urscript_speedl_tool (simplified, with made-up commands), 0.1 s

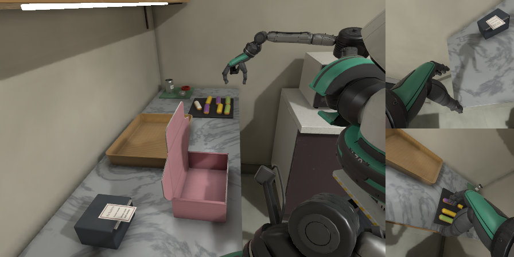R 189 337 1066, 1 100 1, -93 1 36, 70, tips 15 4 124, 24 89 125, 6 89 125, -10 40 66, -21 39 60. L 8 380 150, -1 100 0, 100 1 7, 96, tips 15 12 123, 21 -106 124, 4 -106 125, -13 -107 122, -28 -104 102. Base. Camera 564, -3 48 88, 100 5 0

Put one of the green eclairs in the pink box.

right: speedl(in_tool([0.000, 0.000, 0.000, 0.00, 0.00, 0.00]), a=5)
right: rq_move(68)
right: set_thumb([0.000, 0.000, 0.000])
right: set_index([0.000, 0.000, 0.000])
right: set_middle([0.000, 0.000, 0.000])
right: set_ring([0.000, 0.000, 0.000])
right: set_little([0.000, 0.000, 0.000])
left: speedl(in_tool([0.000, 0.000, 0.000, 0.00, 0.00, 0.00]), a=5)
left: rq_move(0)
left: set_thumb([0.000, 0.000, 0.000])
left: set_index([0.000, 0.000, 0.000])
left: set_middle([0.000, 0.000, 0.000])
left: set_ring([0.000, 0.000, 0.000])
left: set_little([0.000, 0.000, 0.000])
set_base([-0.025, -0.224, 0.05])
